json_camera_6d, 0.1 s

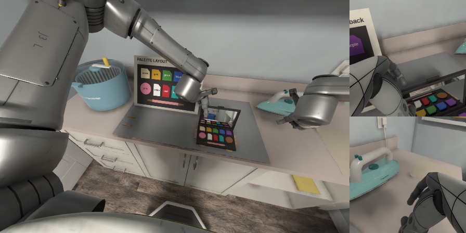R 519 28 544, 1 28 96, 100 2 -1, 14, tips 16 29 122, 18 72 123, 7 47 80, -11 43 71. L 171 -40 597, 45 67 59, -20 72 -67, 29, tips 15 -20 122, 17 -82 123, 7 -47 77, -11 -43 71. Base. Head 11 47. Camera 529, 0 -68 -73
{"right": {"position": [0.519, 0.028, 0.544], "rotation": [0.019, -0.959, 0.282, 1.000, 0.017, -0.011], "gripper": 0.014, "thumb": [0.016, 0.029, 0.122], "index": [0.018, 0.072, 0.123], "middle": [0.007, 0.047, 0.080], "ring": [-0.011, 0.043, 0.071]}, "left": {"position": [0.171, -0.040, 0.597], "rotation": [0.869, -0.181, -0.461, -0.204, 0.717, -0.666], "gripper": 0.029, "thumb": [0.015, -0.020, 0.122], "index": [0.017, -0.082, 0.123], "middle": [0.007, -0.047, 0.077], "ring": [-0.011, -0.043, 0.071]}, "base": [0.000, 0.000, 0.000], "head": [0.195, 0.817]}

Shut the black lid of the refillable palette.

{"right": {"position": [0.519, 0.028, 0.543], "rotation": [0.019, -0.959, 0.282, 1.000, 0.016, -0.012], "gripper": 0.014, "thumb": [0.016, 0.029, 0.122], "index": [0.017, 0.072, 0.123], "middle": [0.007, 0.047, 0.080], "ring": [-0.011, 0.043, 0.071]}, "left": {"position": [0.167, -0.021, 0.594], "rotation": [0.869, -0.183, -0.459, -0.202, 0.716, -0.668], "gripper": 0.028, "thumb": [0.015, -0.020, 0.122], "index": [0.017, -0.082, 0.123], "middle": [0.007, -0.047, 0.080], "ring": [-0.011, -0.043, 0.071]}, "base": [0.000, 0.000, 0.000], "head": [0.194, 0.816]}
